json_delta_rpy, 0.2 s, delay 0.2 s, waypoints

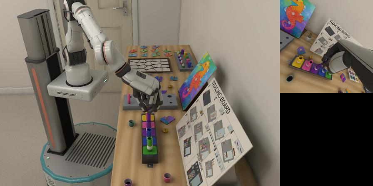R 612 -394 171, 6 0 -100, 99 16 6, 2, tips 21 54 176, 34 77 178, 9 77 178, -14 61 79, -31 60 72. Base. Camera 833 -1225 766, -25 82 -52, 96 28 -2

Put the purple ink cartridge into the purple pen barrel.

{"arm": {"position": {"x": 0.4, "y": -0.1, "z": -44.4}, "rotation": {"roll": 0.4, "pitch": 0.0, "yaw": 0.4}, "grip": 0.00, "thumb": {"thumb_x": 1.2, "thumb_y": 9.3, "thumb_z": -3.2}, "index": {"index_x": -1.3, "index_y": -5.8, "index_z": -2.0}, "middle": {"middle_x": -0.1, "middle_y": -4.1, "middle_z": -2.2}, "ring": {"ring_x": -0.3, "ring_y": 0.3, "ring_z": -0.3}, "little": {"little_x": 1.4, "little_y": -1.5, "little_z": 1.5}}, "base": {"forward": -0.9, "left": 0.5, "turn_left": 0.0}}
